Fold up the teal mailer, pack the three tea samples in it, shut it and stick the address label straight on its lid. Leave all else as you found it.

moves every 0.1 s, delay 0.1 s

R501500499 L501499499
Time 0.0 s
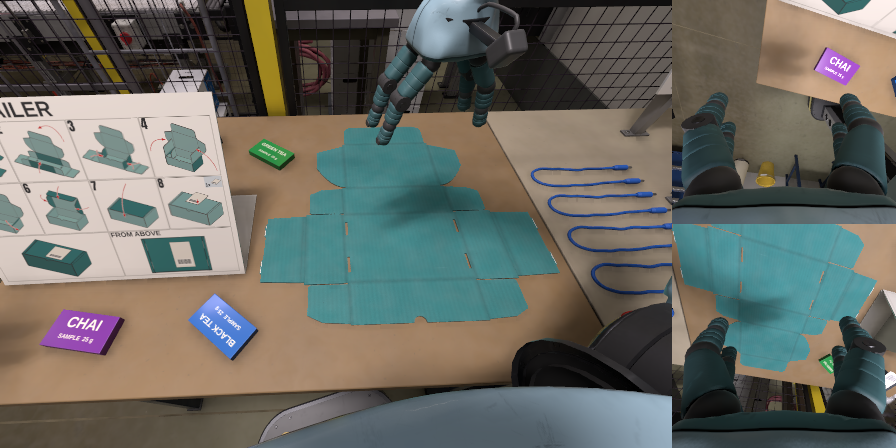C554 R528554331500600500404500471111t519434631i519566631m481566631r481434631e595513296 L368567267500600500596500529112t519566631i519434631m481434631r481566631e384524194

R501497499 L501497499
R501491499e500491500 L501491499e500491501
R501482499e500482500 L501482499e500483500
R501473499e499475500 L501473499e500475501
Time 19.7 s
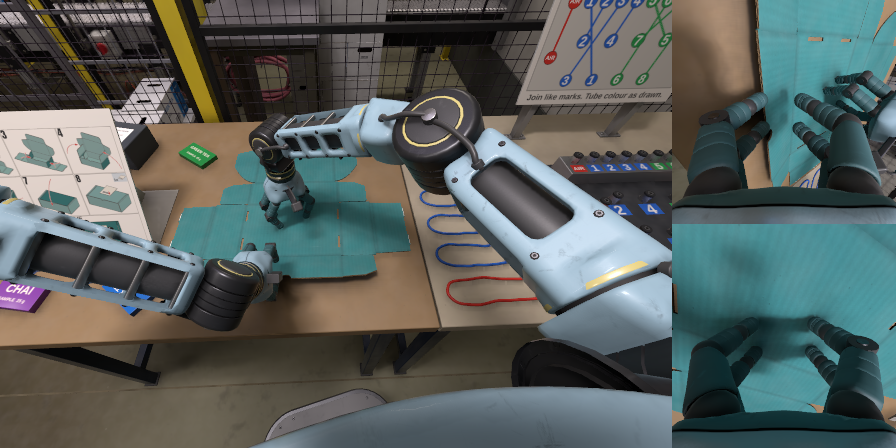C554 R471637357500600500411500454049t518466631i519532631m481533631r481466631e530554318 L465627316498582557497443582026t519518631i519476632m481476632r481518631e408533277

Rt501501500 L499487525496500500500i500514497e504484497
L499490526492500500500m500510498
L499492523492500499500m500505499
L500495516i500500501m500500501
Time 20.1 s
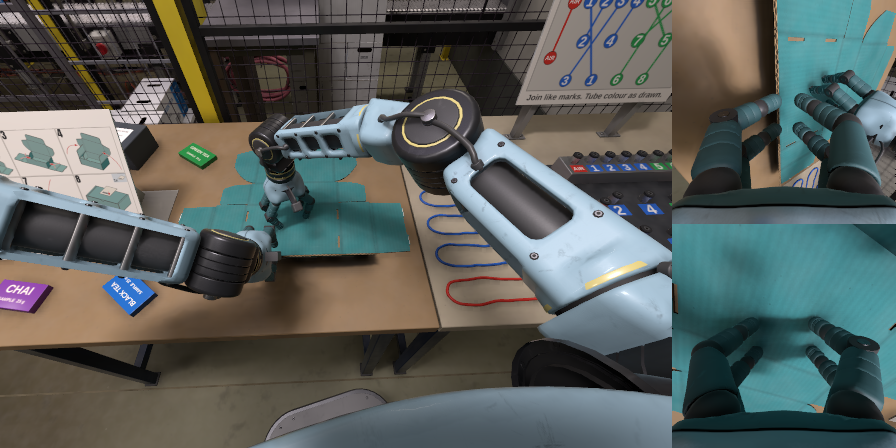C554 R471637357500600500411500454050t518467631i519533631m481534631r481467631e530554318 L464622321497585553497447585011t519518631i519491628m481491628r481518631e408528275

Ri500505501 L501495506498500499500i500497502m500497502
L502489493i500495502m500495502
L503489479i500494502m500494502
Rm500501500 L504502466502500500500i500495501m500495501
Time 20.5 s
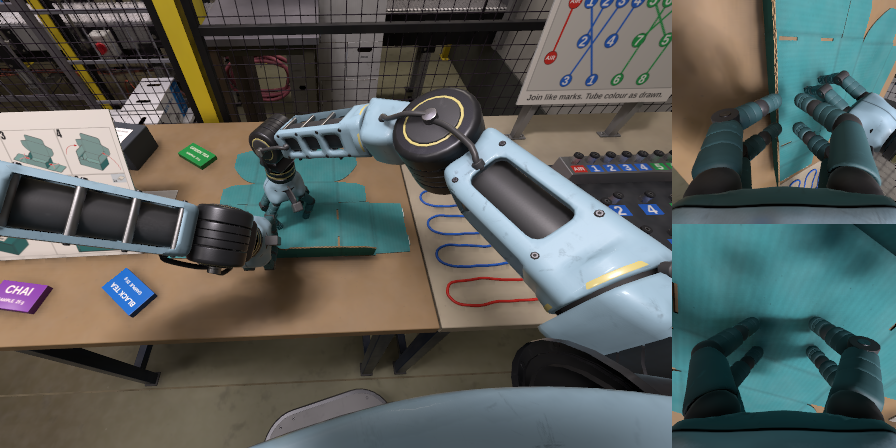C554 R471637356500600500412500453050t519467631i519533631m481534631r481467631e530553317 L464619323498587549497451587013t519518631i519489630m481489630r481518631e409526274

Rt500499501r500499500 L505521462504500500500i500495501m500495501e503513507
L505536473505500500500i500496501m500496501e509526515
Rm500500501 L505538486505500500500e512529517
Rr500499501 L504526495e507522511
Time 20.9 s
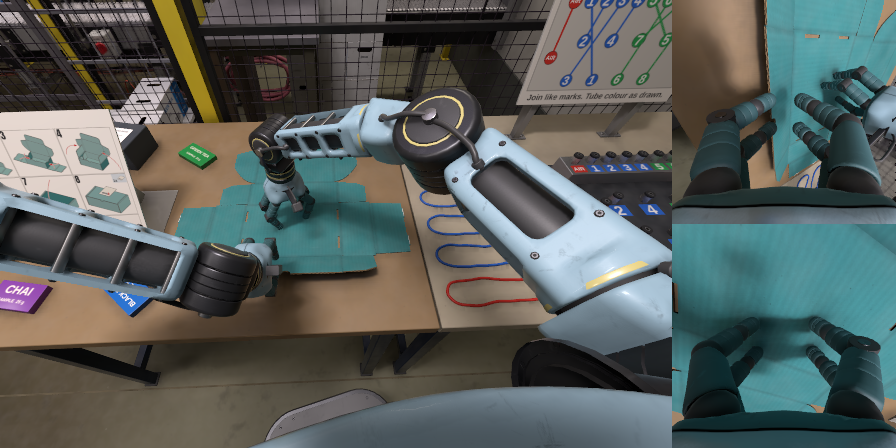C554 R471637356500600500412500453050t519467631i519533631m481534631r481467631e530553317 L466624312498585552497448585019t519518631i519484631m481484631r481518631e409529276

Li500499500e504511505
hold
hold
L499501501
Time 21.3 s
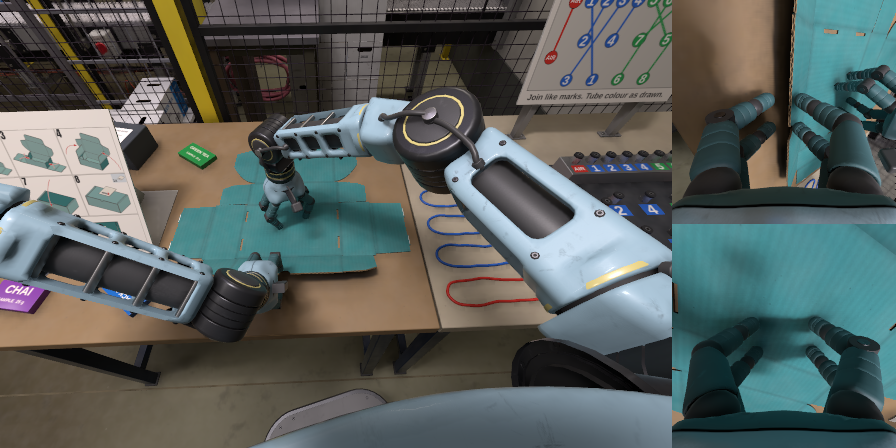C554 R471637356500600500412500453050t519467631i519533631m481534631r481467631e530553317 L467630311498584555497445584020t519518631i519482631m481483631r481518631e411534278

L499500502
L499498505
Rm500500501 L500498509
L500501514
L500504516
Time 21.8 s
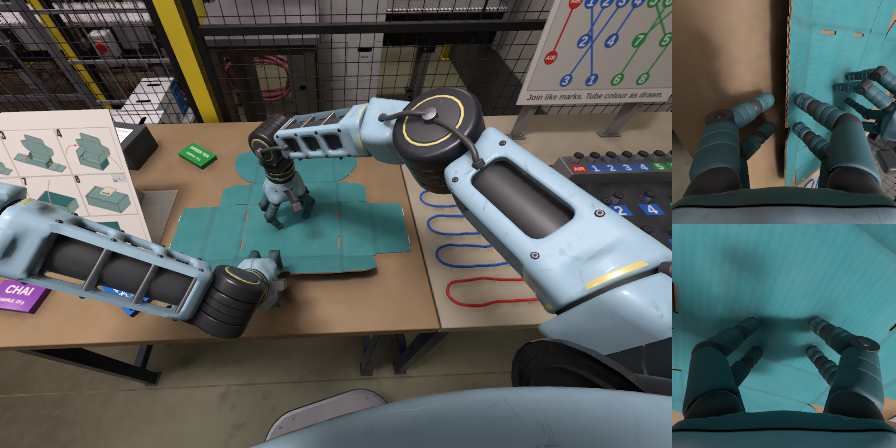C554 R471637356500600500412500453050t519467631i519533631m481534631r481467631e530553317 L467630312498584554497445584020t519518631i519482631m481483631r481518631e410534278

hold
hold
L500501502
Rm500499500 Lt500496500i500505500m500505500r500496500
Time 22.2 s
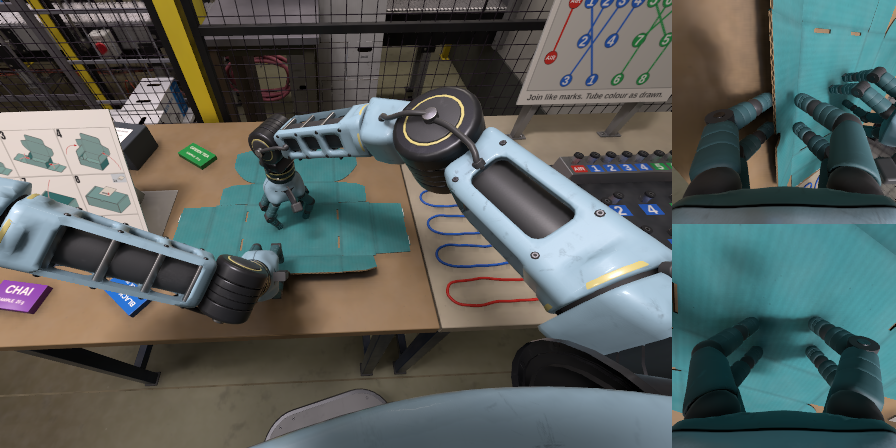C554 R471637356500600500412500453050t519467631i519533631m481534631r481467631e530553317 L467631316498584554497446584020t519518631i519482631m481483631r481518631e411534279

Rr500500499
Lt500496500i500505500m500505500r500495500
Lt500496500i500505500m500505500r500495500
Lt500496500i500506499m500500499r500496500
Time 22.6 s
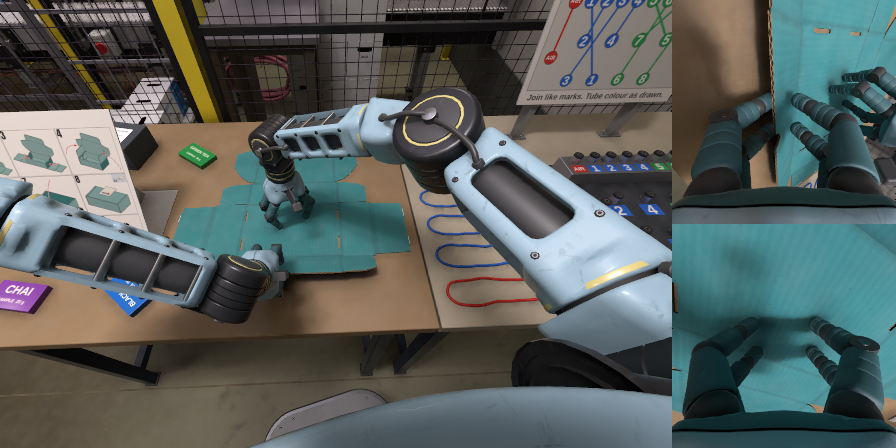C554 R471637356500600500412500453050t519467631i519533631m481534631r481467631e530553317 L467631316498584554497445584012t519514631i519486631m481486631r481515631e411535279

Lt500496500r500496500
Lt500496500i500501500m500499500r500495500
Ri500506502r500500501 Lt500496500
Lt500496500m500499500r500495500
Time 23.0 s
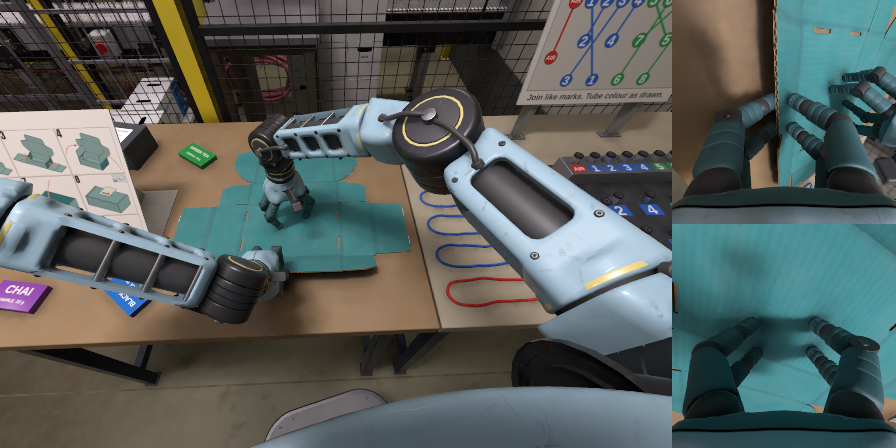C554 R471637356500600500412500453050t519467631i519533631m481534631r481467630e530553317 L467631316498584554497445584004t519510631i519489631m481487631r481510631e411535279

Lt500496500r500496500
Lt500492496i500516493m500515494r500487493
Lt500482489i500532480m500531482r500472481
R501507498t500497500i500508501m500501501r500498500 Lt500474480i500543464m500541468r500462466
